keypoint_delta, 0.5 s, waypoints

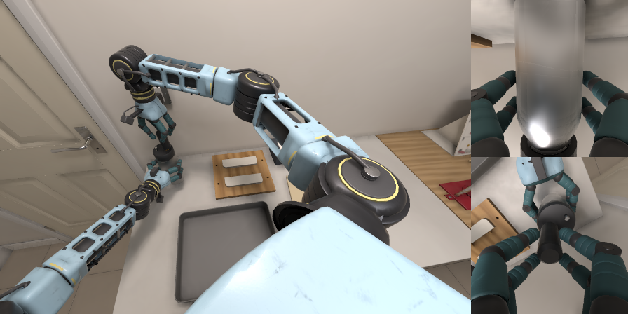R -249 387 435, 0 100 0, -92 -1 39, 21, tips 18 -19 131, 19 19 131, -19 19 131, -19 -19 131. L -266 546 427, 8 35 93, -100 0 8, 71, tips 19 43 131, 19 -44 131, -19 -43 131, -19 43 131. Base. Head -47 49. Camera 642, 0 76 65, 100 0 0

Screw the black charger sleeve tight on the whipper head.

R499501501492499504507499495t500505500i500496500m500496500r500504500 L500502499514500499485500502t500485499i499525497m499525497r499475496 B500500500
